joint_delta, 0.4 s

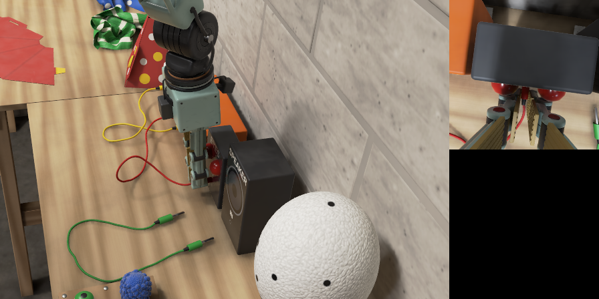R joints -28 53 98 -9 23 37, 788 382 58, 12 -1 -99, -1 -100 1, 11. Torso joints 162. Camera 465 -554 912, 29 73 -62, 95 -31 9

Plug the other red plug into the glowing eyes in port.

R501500499511504489523
